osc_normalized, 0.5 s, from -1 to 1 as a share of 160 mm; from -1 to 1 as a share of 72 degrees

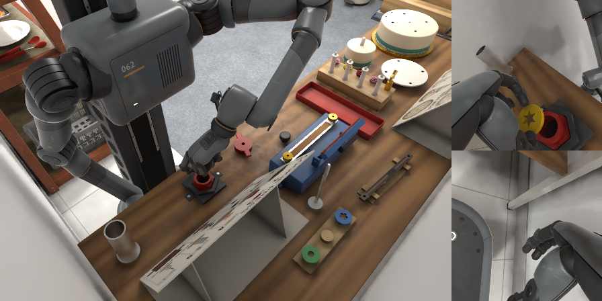R 95 -216 371, -47 5 -88, 69 -61 -40, 66, tips 16 5 124, 27 88 125, 6 88 125, -13 40 67. L 325 -30 893, 1 0 -100, 14 99 0, 23, tips 17 -19 108, 26 -73 109, 6 -45 63, -13 -42 56. Base. Camera 764 -356 1621, -47 44 -77, 70 71 -2

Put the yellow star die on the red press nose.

[0.000, 0.000, 0.000, 0.000, 0.000, 0.000, -0.39, 0.000, 0.000, 0.000, 0.000, 0.000, 0.000, 0.000, 0.000, 0.000, 0.000, 0.000, 0.000, -0.010, -0.005, -0.140, 0.000, 0.000, 0.000, 0.84, 0.000, 0.000, 0.000, 0.000, 0.000, 0.000, 0.000, 0.000, 0.000, 0.000, 0.000, 0.000, 0.000, 0.000, 0.000]
